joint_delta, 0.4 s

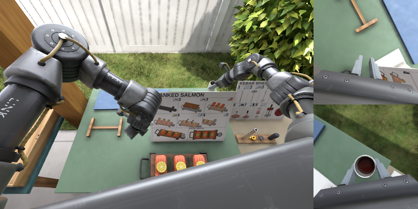R joints 54 51 -53 50 -61 -1 -136, 626 -522 93, 40 25 -88, 53 -85 0, 51. L joints 96 -15 -121 112 -73 -12 72, 391 26 148, 24 17 -96, 58 -81 0, 21. Torso joints 902. Base. Camera 122 -16 727, 56 -13 -82, -22 -98 0

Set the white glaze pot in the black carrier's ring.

R412631557685447564450495 L500500500500500499500500 B500500500
